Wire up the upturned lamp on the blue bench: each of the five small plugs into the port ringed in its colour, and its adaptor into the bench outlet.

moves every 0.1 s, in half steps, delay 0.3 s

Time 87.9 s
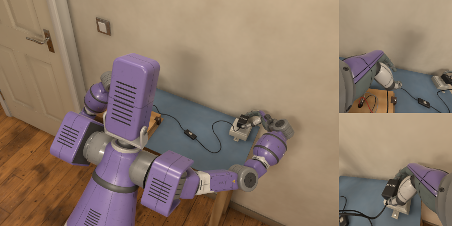C546 R604777510427563526537506593056t515511625i523582625m506582625r490544556e583761421 L492751531575564485480500402020t515478624i515429625m507457574r490460566e409782501

R500514500
R500512500
hold
hold
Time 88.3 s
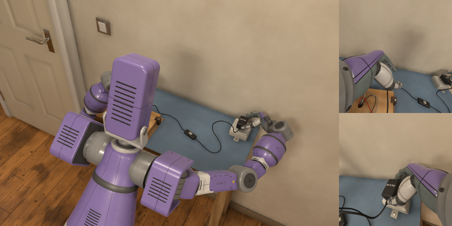C546 R605778510427563526538505593056t515511625i523582625m506582625r490544556e583762421 L492751531575564485480500402020t515478624i515429625m507457574r490460566e409782501

R499518498t502549484i498473495m500475493
R499524498t502550482i498473494m500474492
R498528501i498472494
R498530501
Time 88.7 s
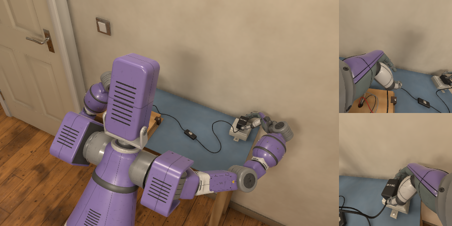C546 R605779510427563526537505593056t516511625i523582625m506582625r490544556e582763421 L492751531575564485480500402020t515478624i515429625m507457574r490460566e409782501

R498536501
R498542501t503551483i497473494
R496542500
R496538500
